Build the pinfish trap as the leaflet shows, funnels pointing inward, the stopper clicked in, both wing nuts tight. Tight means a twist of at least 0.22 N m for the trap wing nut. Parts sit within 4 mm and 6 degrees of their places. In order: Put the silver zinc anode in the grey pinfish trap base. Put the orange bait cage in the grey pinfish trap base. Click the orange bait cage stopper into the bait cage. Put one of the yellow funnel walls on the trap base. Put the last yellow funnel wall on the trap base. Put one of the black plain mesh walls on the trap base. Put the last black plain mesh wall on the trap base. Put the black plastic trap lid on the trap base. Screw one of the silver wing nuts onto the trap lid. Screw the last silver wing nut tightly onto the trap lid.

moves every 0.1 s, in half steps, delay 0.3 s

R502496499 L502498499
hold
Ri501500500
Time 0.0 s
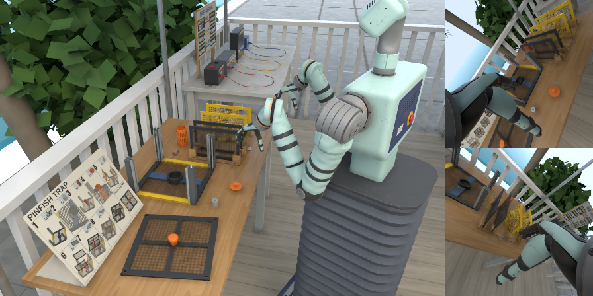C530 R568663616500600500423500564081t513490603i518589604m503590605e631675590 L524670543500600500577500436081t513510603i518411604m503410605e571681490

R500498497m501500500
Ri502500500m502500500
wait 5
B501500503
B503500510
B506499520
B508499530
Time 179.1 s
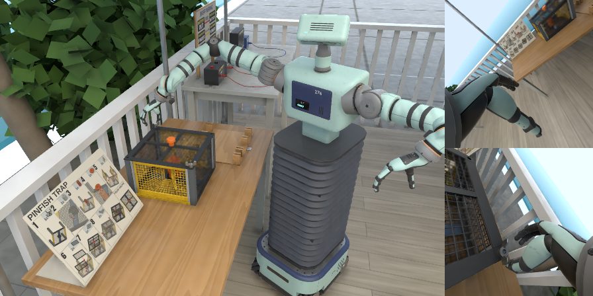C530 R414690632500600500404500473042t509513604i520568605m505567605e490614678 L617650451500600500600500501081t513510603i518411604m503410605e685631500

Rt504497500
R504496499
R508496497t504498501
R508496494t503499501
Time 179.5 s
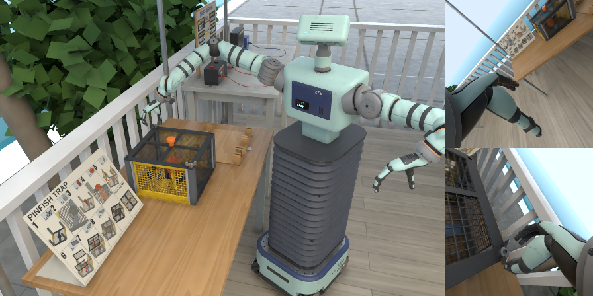C530 R414690632500600500404500473045t511510604i520568605m505567605e490614678 L617650450500600500600500501081t513510603i518411604m503410605e685631500

R508496494
R510496493
R509496491t502500500
R506496491
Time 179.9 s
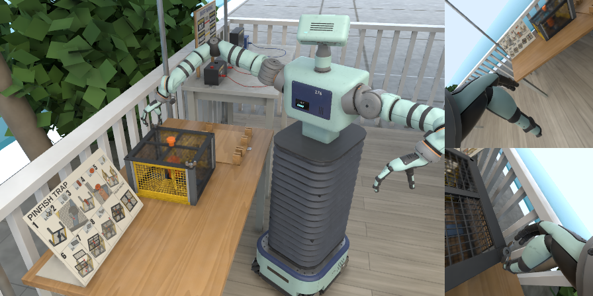C530 R415690631500600500404500473045t512510605i520568605m505567605e490614679 L617650450500600500600500501081t513510603i518411604m503410605e685631500

R506496491
R505496489
R503496490t503500500
R503498490
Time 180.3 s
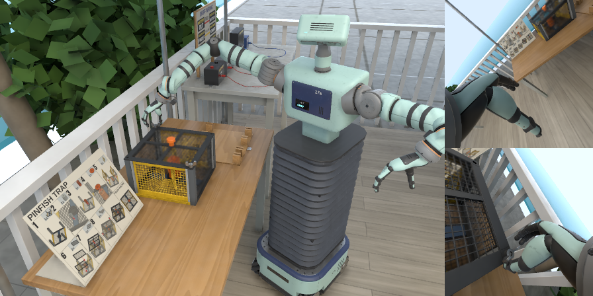C530 R416690629500600500404500473045t512510605i520568605m505567605e490614678 L617650451500600500600500501081t513510603i518411604m503410605e685631500

R502498489
R499496488
R498496490
R497496492t502501499
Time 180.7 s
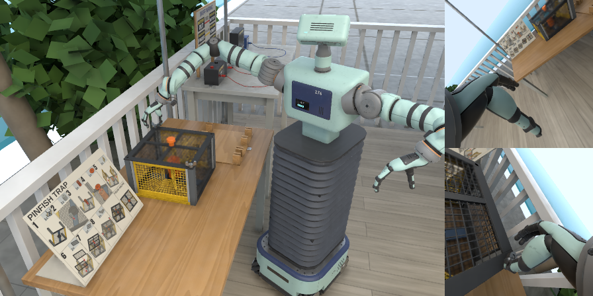C530 R416690627500600500404500473045t513510605i520568605m505567605e489614677 L617650451500600500600500501081t513510603i518411604m503410605e685631500

R495496493t502502499
R495496493
R494496492t502503500
hold
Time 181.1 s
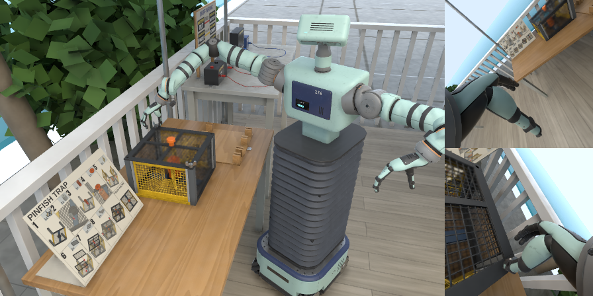C530 R415690625500600500404500473046t513509604i520568605m505567605e488614675 L617650450500600500600500501081t513510603i518411604m503410605e685631500

R499498498t502504500
R500498500
hold
Rt501504500
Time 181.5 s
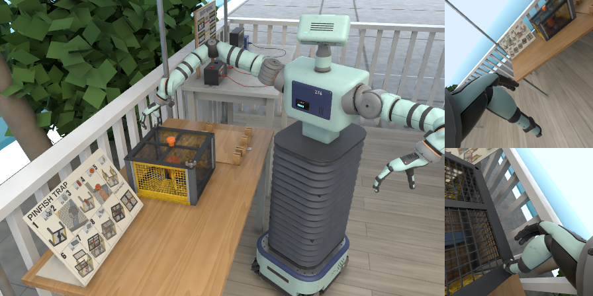C530 R414690623500600500404500473046t513509604i520568605m505567605e487614674 L617650450500600500600500501081t513510603i518411604m503410605e685631500

hold
R500498500
R496498498t501504500
R492496496t501504501
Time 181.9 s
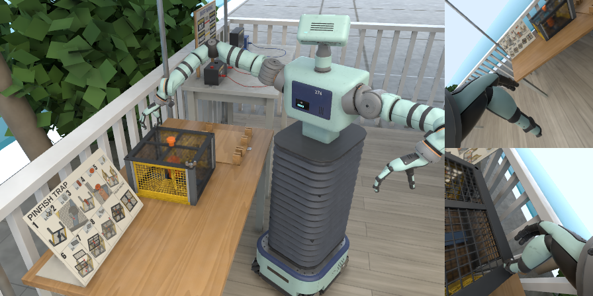C530 R414690623500600500404500473044t513510604i520568605m505567605e487614674 L617650450500600500600500501081t513510603i518411604m503410605e685631500

R490496497
R490498500
R491498501
R490498502
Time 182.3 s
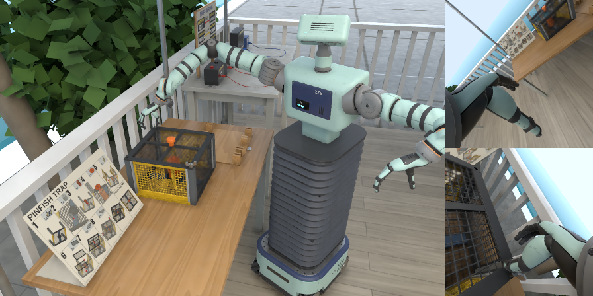C530 R413690622500600500404500473044t513511605i520568605m505567605e486614672 L617650450500600500600500501081t513510603i518411604m503410605e685631500

R490498502t500504499
R490498502t499504499
R491498504t499503499
R493498507
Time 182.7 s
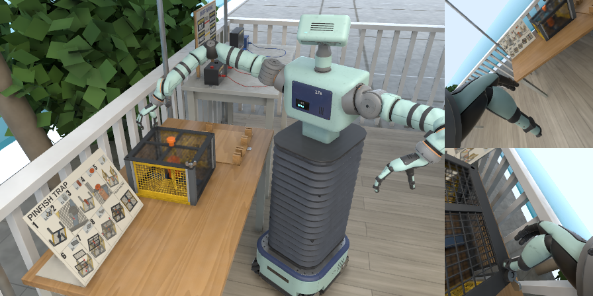C530 R411690622500600500404500473043t514511605i520568605m505567605e486615671 L617650450500600500600500501081t513510603i518411604m503410605e685631500

R491496509t498502500
R492496510
R494498509
R494498509
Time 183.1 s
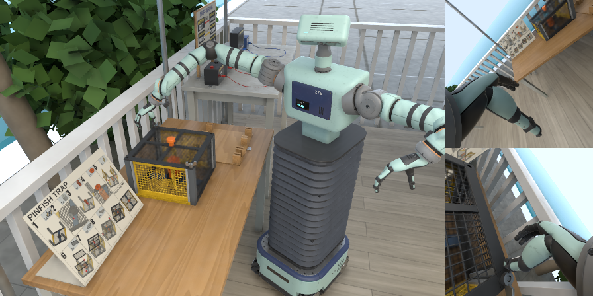C530 R408690623500600500404500473043t514512605i520568605m505567605e485615670 L617650450500600500600500501081t513510603i518411604m503410605e685631500

R503498500t497501499
R503498498
Rt498499500
R501496502t500498500
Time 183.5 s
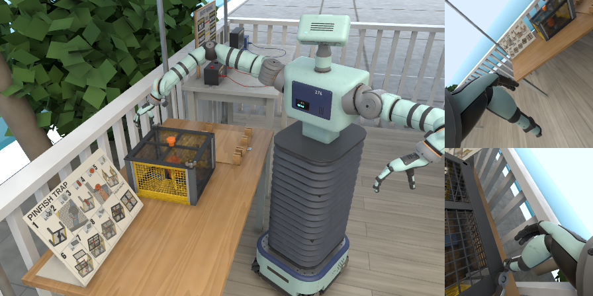C530 R408690624500600500404500473042t513513604i520568605m505567605e485616670 L617650450500600500600500501081t513510603i518411604m503410605e685631500

hold
Rt500499500
hold
R498496504
R496496508
R497498510t500499500
R496498512
